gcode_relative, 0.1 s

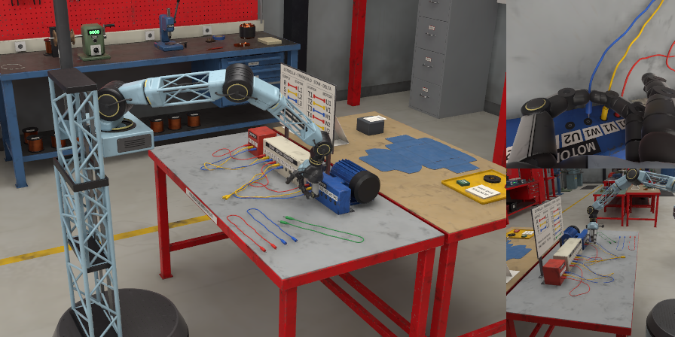R 807 -253 49, -5 34 -94, 0 94 34, 0, tips 0 -13 157, 30 97 176, 0 7 160, -30 96 176. Camera -655 -2411 1222, 45 81 -38, 87 -49 0

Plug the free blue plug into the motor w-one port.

G91 G1 X2.9 Y-0.6 Z-0.8
